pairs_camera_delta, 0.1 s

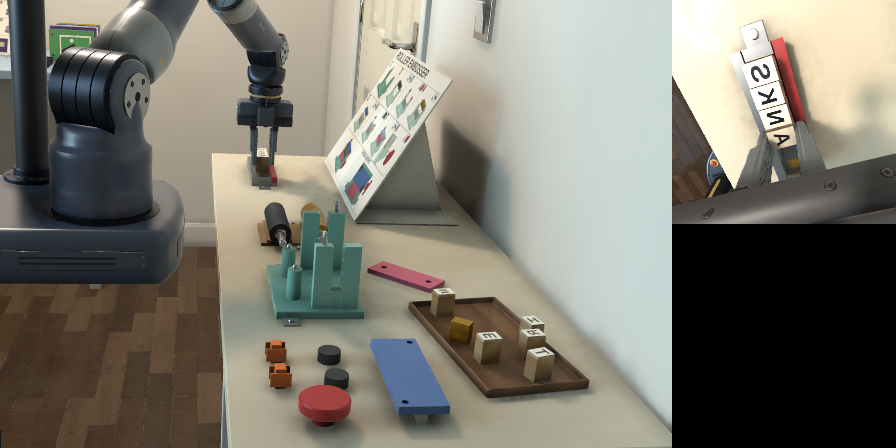R -152 -135 1792, -7 95 32, 99 2 17, 25. Base. Camera 490, 7 -95 -32

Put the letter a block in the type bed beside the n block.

position x=-1 y=+1 z=+2 grip=-25
